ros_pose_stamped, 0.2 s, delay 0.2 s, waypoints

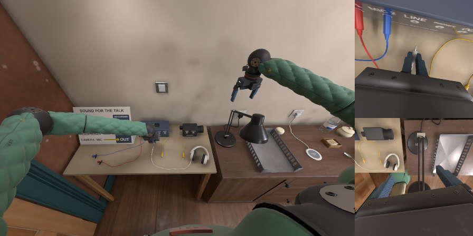R 641 -520 447, 0 0 -100, 0 -100 0, 110. L 761 16 43, 24 -7 -97, -27 -96 0, 11. Base. Camera 145 -23 875, 69 -17 -70, -24 -97 0
right_pose: {position: {x: 0.6409, y: -0.5195, z: 0.4474}, orientation: {x: -1.000, y: 0.000, z: 0.001, w: 0.000}}
right_gripper: {position: 0.1100}
left_pose: {position: {x: 0.7608, y: 0.0162, z: 0.0428}, orientation: {x: 0.983, y: -0.136, z: 0.123, w: 0.017}}
left_gripper: {position: 0.0110}
base: {forward: 0.0000, left: 0.0000, turn_left: 0.000}

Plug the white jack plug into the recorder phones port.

right_pose: {position: {x: 0.6413, y: -0.5205, z: 0.4469}, orientation: {x: -1.000, y: 0.000, z: 0.001, w: 0.000}}
left_pose: {position: {x: 0.7868, y: -0.0283, z: 0.0622}, orientation: {x: 0.986, y: -0.111, z: 0.122, w: 0.012}}
left_gripper: {position: 0.0000}
base: {forward: 0.0000, left: 0.0001, turn_left: 0.001}
